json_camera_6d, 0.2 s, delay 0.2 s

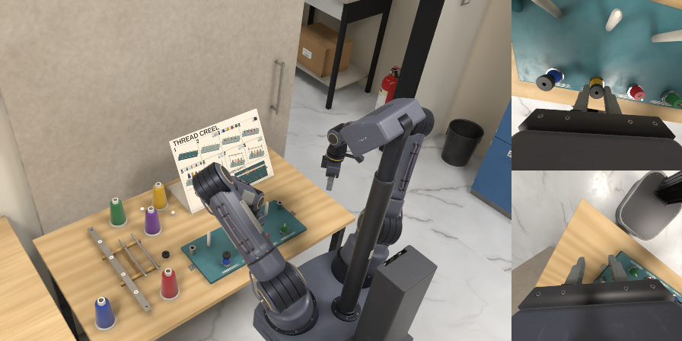R 280 47 1928, -6 76 64, -20 62 -76, 44. L -31 259 1822, -7 76 64, 71 -42 57, 26. Base. Camera 1436, 7 -76 -64
{"right": {"position": [0.280, 0.047, 1.928], "rotation": [0.978, 0.176, -0.113, -0.199, 0.620, -0.759], "gripper": 0.044}, "left": {"position": [-0.031, 0.259, 1.822], "rotation": [-0.704, -0.493, 0.512, 0.707, -0.417, 0.571], "gripper": 0.026}, "base": [0.000, 0.000, 0.000]}

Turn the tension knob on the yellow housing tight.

{"right": {"position": [0.280, 0.047, 1.928], "rotation": [0.978, 0.176, -0.113, -0.199, 0.620, -0.759], "gripper": 0.044}, "left": {"position": [-0.031, 0.260, 1.821], "rotation": [0.091, -0.637, 0.766, 0.994, 0.110, -0.027], "gripper": 0.012}, "base": [0.000, 0.000, 0.000]}
